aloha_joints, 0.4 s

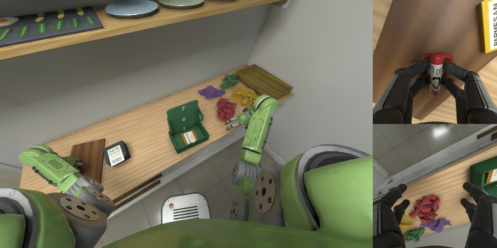R joints 30 -11 55 73 140 137 13, 487 -378 1017, 24 9 -97, 0 100 9, 110, tips 18 -63 147, 18 63 147, -18 63 147, -18 -63 147. L joints 54 24 12 60 141 117 39, 379 606 890, 1 1 -100, -68 74 0, 6, tips 18 14 145, 18 -8 145, -18 -11 145, -18 10 145. Torso joints 826. Base. Camera 102 -11 1662, 56 -7 -83, -13 -99 0
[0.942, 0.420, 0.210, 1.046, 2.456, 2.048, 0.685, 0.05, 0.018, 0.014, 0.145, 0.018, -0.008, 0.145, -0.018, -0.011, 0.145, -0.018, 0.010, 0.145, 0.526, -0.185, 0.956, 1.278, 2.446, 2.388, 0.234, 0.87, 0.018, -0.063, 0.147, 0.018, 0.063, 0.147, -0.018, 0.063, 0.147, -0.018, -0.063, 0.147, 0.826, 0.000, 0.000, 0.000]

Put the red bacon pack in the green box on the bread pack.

[0.944, 0.401, 0.241, 1.066, 2.423, 2.113, 0.648, 0.06, 0.018, 0.013, 0.145, 0.018, -0.009, 0.145, -0.018, -0.009, 0.145, -0.018, 0.008, 0.146, 0.527, -0.186, 0.959, 1.279, 2.444, 2.390, 0.232, 0.87, 0.018, -0.063, 0.147, 0.018, 0.062, 0.147, -0.018, 0.063, 0.147, -0.018, -0.062, 0.147, 0.826, 0.000, 0.000, 0.000]
